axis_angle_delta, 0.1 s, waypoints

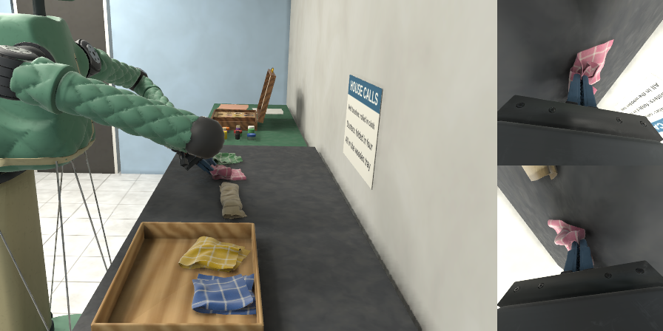R 569 243 887, 68 25 -69, -72 -1 -70, 3. L 572 327 887, 68 -25 -69, 71 1 70, 3. Base. Camera 720 -1458 1431, 0 96 -29, 100 1 2

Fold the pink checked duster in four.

right position: -0.7 0.0 -0.7; rotation: -0.68 0.59 -0.43 0.1; gripper: 0.4
left position: -0.7 0.1 -0.8; rotation: 0.73 0.11 0.67 0.2; gripper: 0.4
base: 0.0 0.0 0.0
